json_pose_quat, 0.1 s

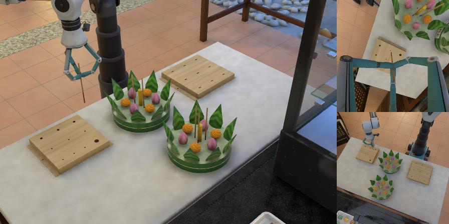R 515 -459 238, 6 -2 -100, 100 -6 6, 0, tips 0 -6 166, 5 3 167, -6 4 167. Base. Camera 1621 -1030 1056, -59 52 -62, 66 75 -1
{"arm": {"position": [0.515, -0.459, 0.238], "rotation": [0.029, 0.726, 0.687, 0.016], "gripper": 0.000, "thumb": [0.000, -0.006, 0.166], "index": [0.005, 0.003, 0.167], "middle": [-0.006, 0.004, 0.167]}, "base": [0.000, 0.000, 0.000]}

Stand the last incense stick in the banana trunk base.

{"arm": {"position": [0.500, -0.382, 0.247], "rotation": [0.027, 0.738, 0.674, 0.020], "thumb": [0.000, -0.001, 0.164], "index": [-0.001, -0.001, 0.163], "middle": [0.001, 0.000, 0.163]}}
